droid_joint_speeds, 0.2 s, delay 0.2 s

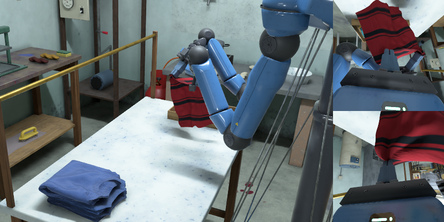R joints 8 17 125 44 -110 -44, 532 -136 268, 41 60 -69, -87 49 -9, 2. L joints -25 10 135 37 -108 -47, 401 -71 270, 17 -70 -69, 97 0 24, 2. Torso joints 670. Base. Camera -20 1340 759, 34 -86 -39, -92 -39 5

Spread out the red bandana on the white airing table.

[-0.35, 0.08, -0.31, -0.43, -0.02, -0.07, 0.98, 0.07, -0.08, -0.09, -0.30, -0.09, -0.41, 1.00, 0.000, 0.000, 0.000, 0.00]
